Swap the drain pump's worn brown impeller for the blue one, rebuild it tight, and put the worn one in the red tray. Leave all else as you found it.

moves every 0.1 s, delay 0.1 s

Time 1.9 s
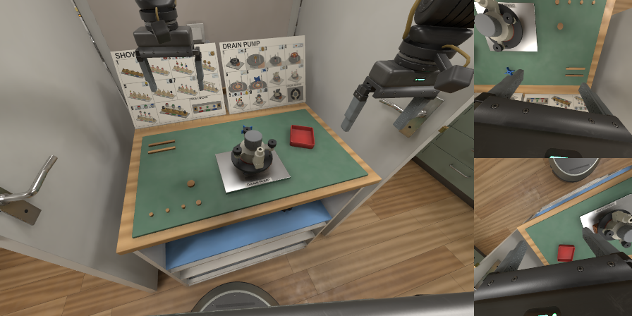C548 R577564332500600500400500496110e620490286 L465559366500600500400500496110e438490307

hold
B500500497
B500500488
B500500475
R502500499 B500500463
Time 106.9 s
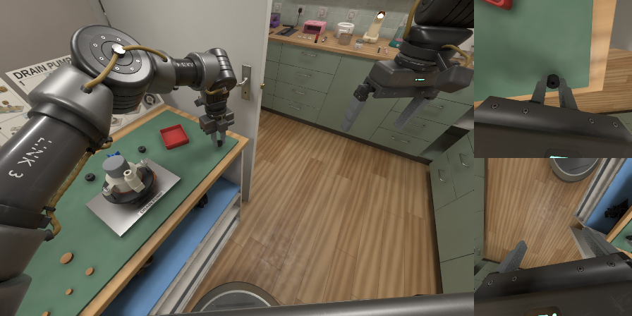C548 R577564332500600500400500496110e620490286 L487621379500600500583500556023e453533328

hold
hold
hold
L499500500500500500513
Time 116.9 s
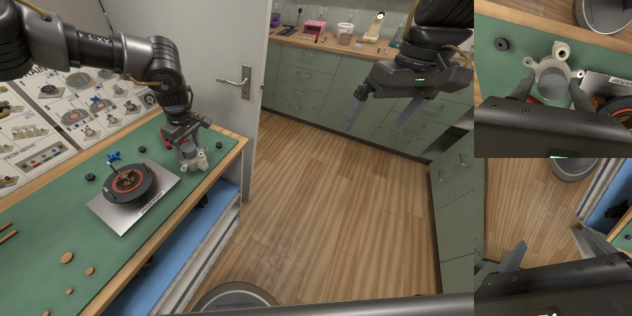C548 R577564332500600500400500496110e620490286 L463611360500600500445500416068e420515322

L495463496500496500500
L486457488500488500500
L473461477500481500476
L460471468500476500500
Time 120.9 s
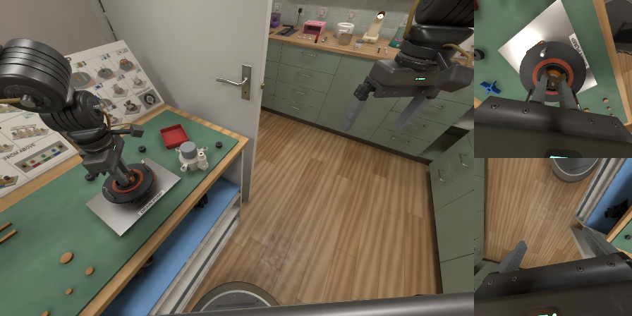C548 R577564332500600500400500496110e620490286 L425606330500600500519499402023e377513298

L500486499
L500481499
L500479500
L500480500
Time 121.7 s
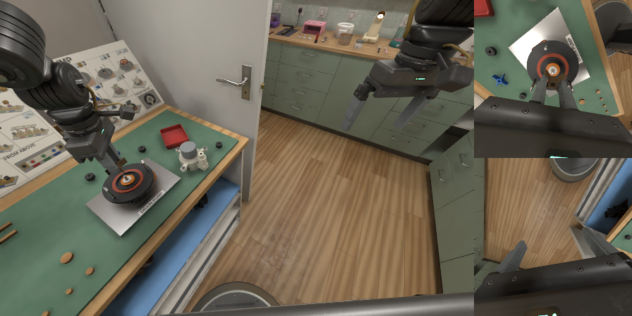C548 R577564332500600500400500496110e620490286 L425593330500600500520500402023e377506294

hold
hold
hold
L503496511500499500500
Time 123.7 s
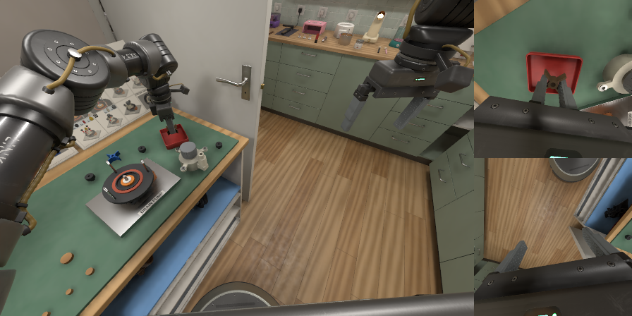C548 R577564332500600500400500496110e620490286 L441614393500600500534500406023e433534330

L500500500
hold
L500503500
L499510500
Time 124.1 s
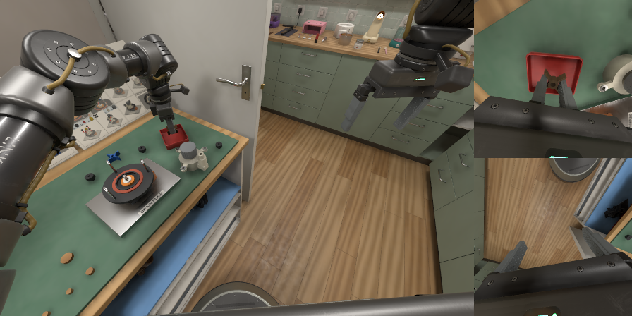C548 R577564332500600500400500496110e620490286 L441615393500600500534500406023e432534330

L500515500
L500518500
L500515500
L499511500
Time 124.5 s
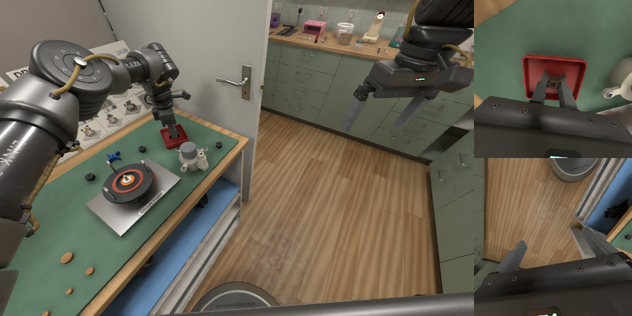C548 R577564332500600500400500496110e620490286 L441621393500600500534500406023e432538330

L500506500
L500503500
hold
hold
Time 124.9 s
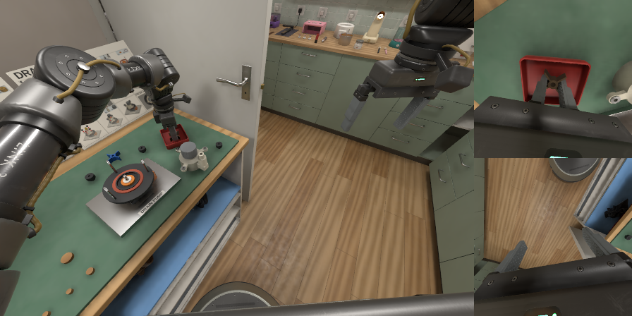C548 R577564332500600500400500496110e620490286 L441623393500600500534500406023e432540331

L500500499500500500513
hold
L500500500
hold
L500495500
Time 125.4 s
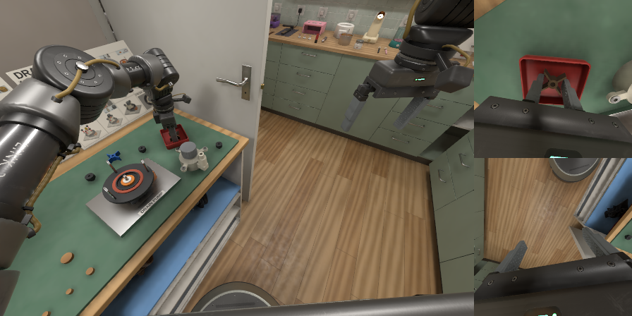C548 R577564332500600500400500496110e620490286 L441623393500600500534500406036e432540331

L500482500
L494472497500499500500
L483471489500498500500
L469477481500497500508
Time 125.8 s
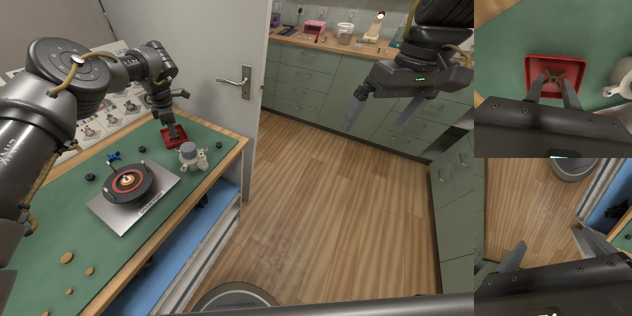C548 R577564332500600500400500496110e620490286 L440617393500600500534500406036e431535330

L457486475500496500500
L450495471499496500500
L448500470499496499500
L448504470499496500500
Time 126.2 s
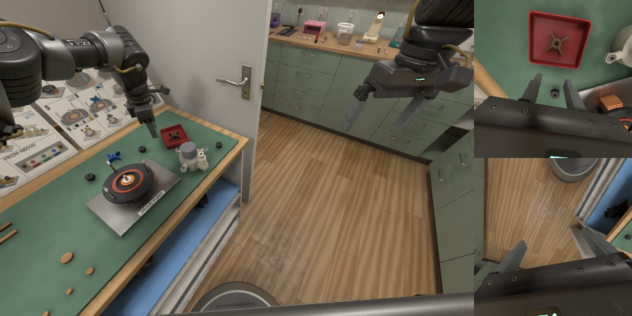C548 R577564332500600500400500496110e620490286 L424611384500600500539501408044e411526324

L449506471500496500500
L451508471500496500500
L454509473500496500500
L463510478
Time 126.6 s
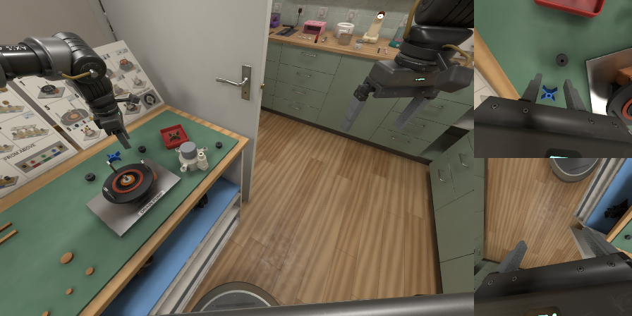C548 R577564332500600500400500496110e620490286 L403613372500600500544500410044e389525314

L477510486499498500500
L489509494
hold
L499502500
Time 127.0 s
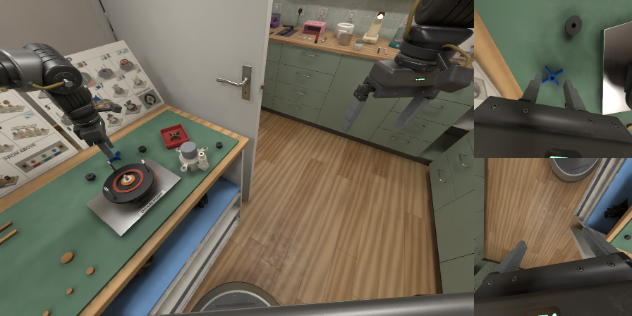C548 R577564332500600500400500496110e620490286 L392617366500600500547500412044e380527309

hold
hold
hold
hold
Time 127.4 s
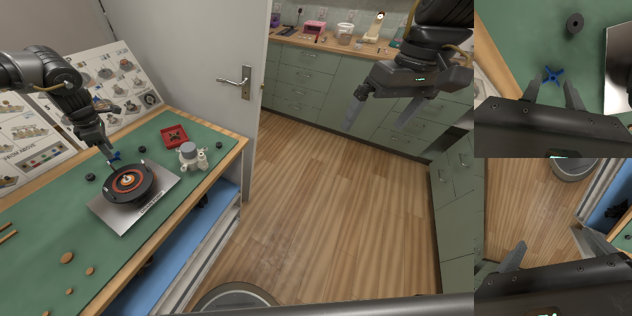C548 R577564332500600500400500496110e620490286 L391617366500600500547500412044e380528309

L500505500
L499510499
L499512499e495512500
L499511499e495513500
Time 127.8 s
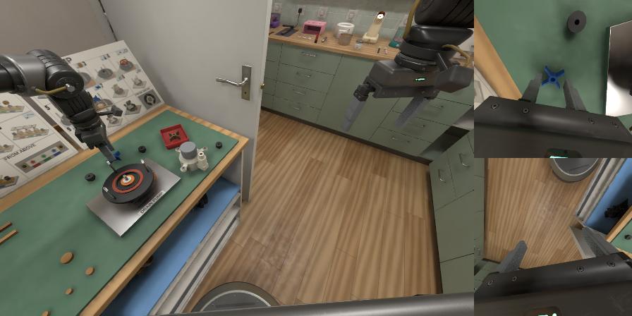C548 R577564332500600500400500496110e620490286 L391620366500600500547500412044e380529309

L500510500
L500507500
L501504500
L500502500
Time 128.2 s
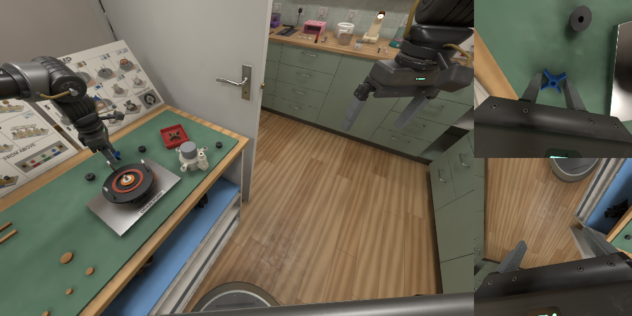C548 R577564332500600500400500496110e620490286 L391624366500600499547500412044e379533309

hold
hold
hold
L501500500501499500500
L501500501501498500470
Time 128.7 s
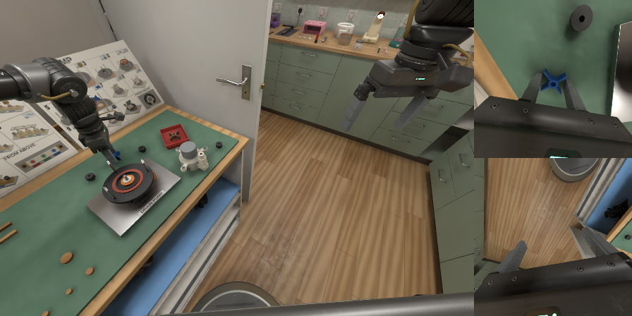C548 R577564332500600500400500496110e620490286 L391624366500600500547500412044e379533310

hold
hold
hold
hold
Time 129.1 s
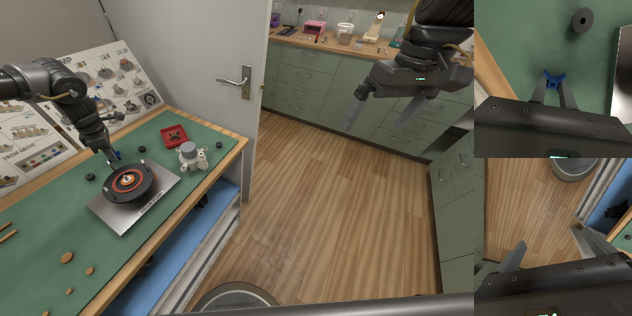C548 R577564332500600500400500496110e620490286 L391624366500600500549500413023e379533309

hold
L500497499
L501484499
L503469497
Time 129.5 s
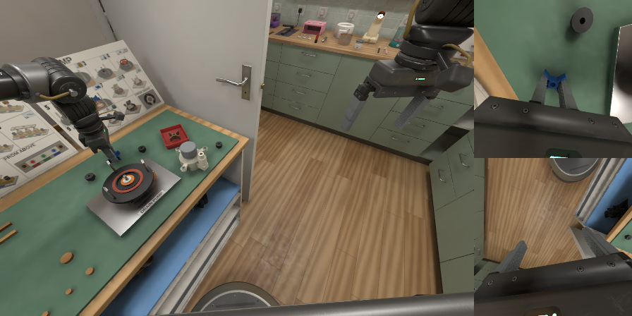C548 R577564332500600500400500496110e620490286 L391623366500600500549500413023e379533309

L510455489
L518448480
L527449472e499463481
L533455466e500463480
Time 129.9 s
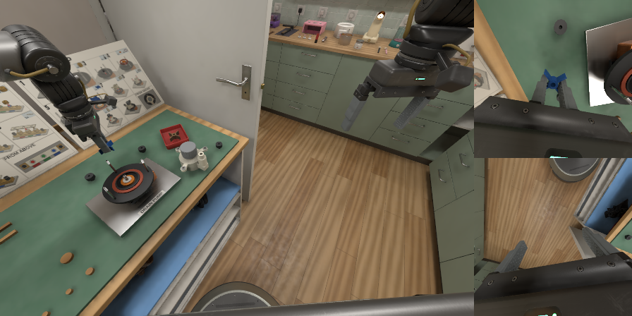C548 R577564332500600500400500496110e620490286 L396605361500600501549501413023e377523305

L537464461e501464478
L540472457e501470480
L542481454e501478484
L543490454
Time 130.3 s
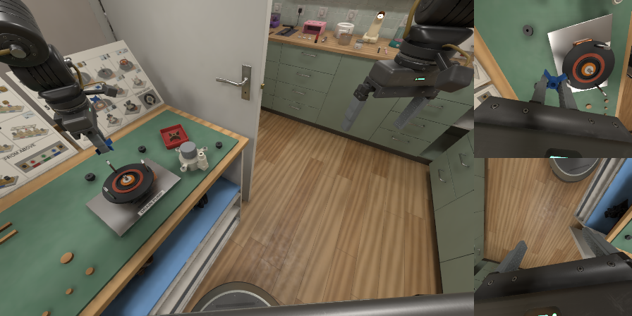C548 R577564332500600500400500496110e620490286 L411591345499600501549501413023e377509296

L535506462
L526520472
L515526485
L506524495
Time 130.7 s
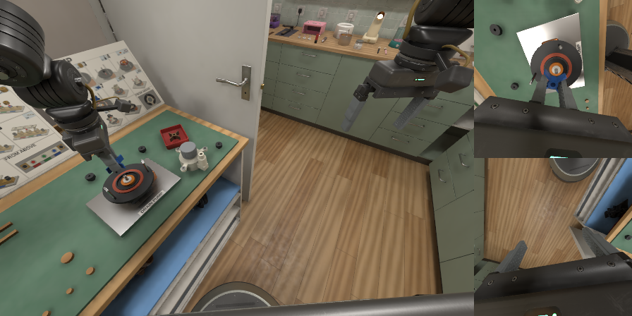C548 R577564332500600500400500496110e620490286 L424595331499600501549501413023e377507294

L501515499
L500506499
L500501499
hold
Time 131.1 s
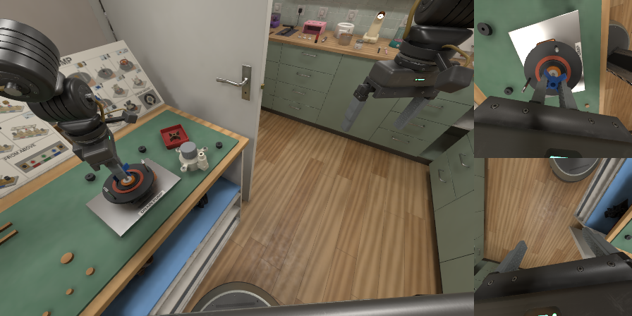C548 R577564332500600500400500496110e620490286 L425600330500600500549500413023e376511297

hold
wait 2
L500500500
L500502500
L500504500
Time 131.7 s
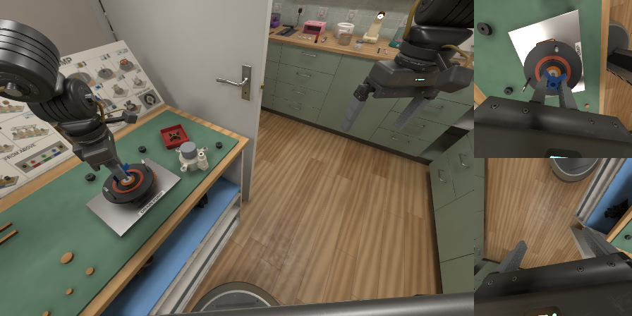C548 R577564332500600500400500496110e620490286 L425600330500600500549500413023e376511297

L500505500
L500504500
L500504500
L500505500
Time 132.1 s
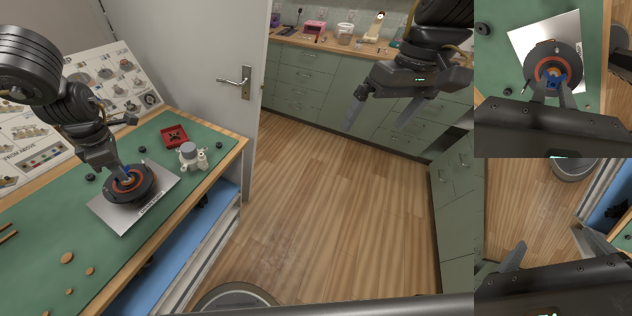C548 R577564332500600500400500496110e620490286 L425602330500600500549500413023e376512297

L500505500
L500505500
L500505500
L500505500
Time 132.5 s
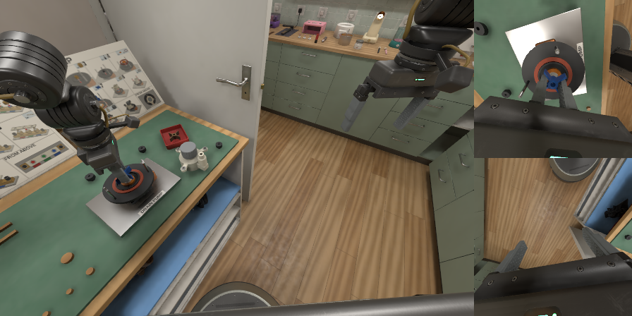C548 R577564332500600500400500496110e620490286 L425604330500600500549500413023e376513298

L500505500
L500505500
L500504500
hold
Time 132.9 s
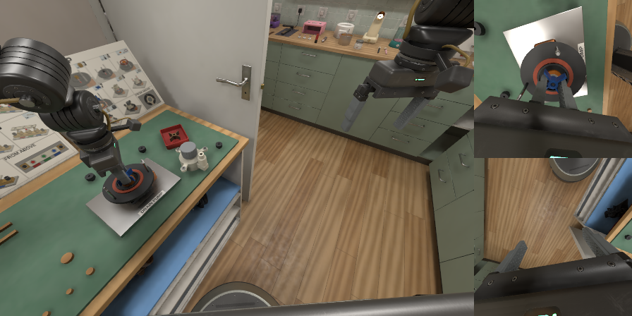C548 R577564332500600500400500496110e620490286 L425606330500600500549500413023e376515299

hold
L500500499500500500513
hold
hold
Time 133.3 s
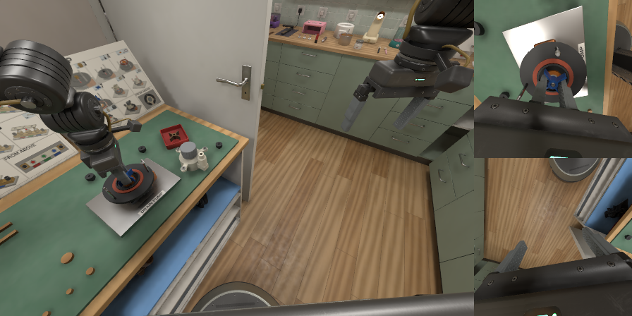C548 R577564332500600500400500496110e620490286 L425606330500600500549500413030e376515299

hold
L500498500
L500485500e502488494
L501472502500501500500e504480490
L509469508500509500500
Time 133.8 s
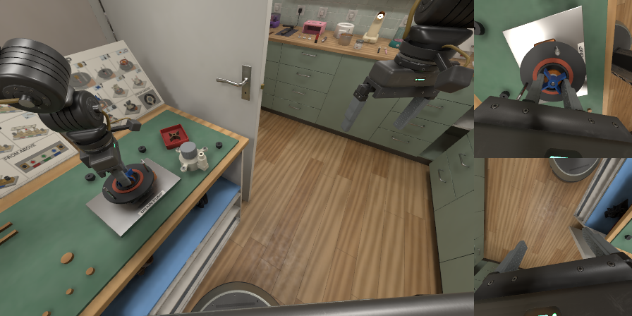C548 R577564332500600500400500496110e620490286 L425604330500600500549500413036e376514298

L519476515499518500532
L534488528499529500500
L546498538500537500500
L552506543500541500500
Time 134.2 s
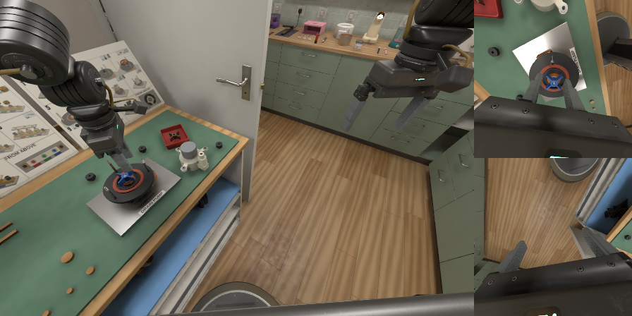C548 R577564332500600500400500496110e620490287 L432594336500600500527500404049e385507301

L552510542500541500500e559501534
L550513541501540500500e560504530
L546514537501537500500e556507524
L533514527501527499500
